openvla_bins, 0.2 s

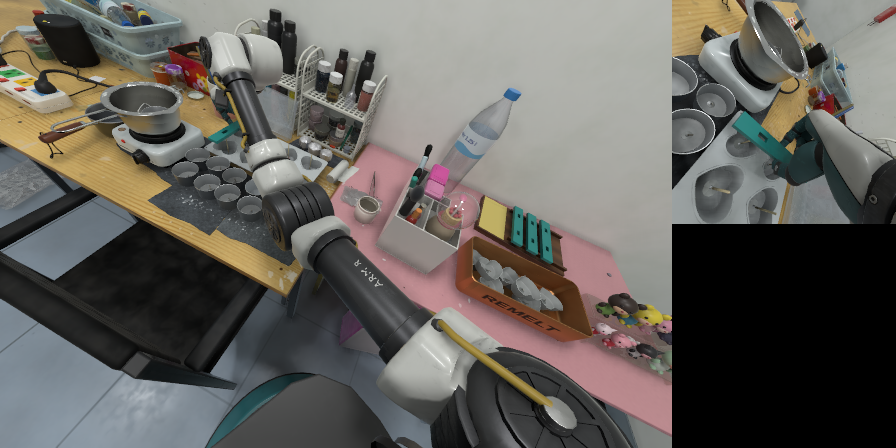R -270 -270 604, -14 39 91, -89 -46 6, 12, tips 15 28 124, 15 65 125, 7 45 64, -10 42 58, -22 41 52. Base. Head -38 36. Camera 429, 22 -59 -78

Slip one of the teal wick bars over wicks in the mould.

127 131 131 128 127 127 0 128 128 128 128 128 128 128 128 128 128 128 128 128 128 128 128 128 128 128 128
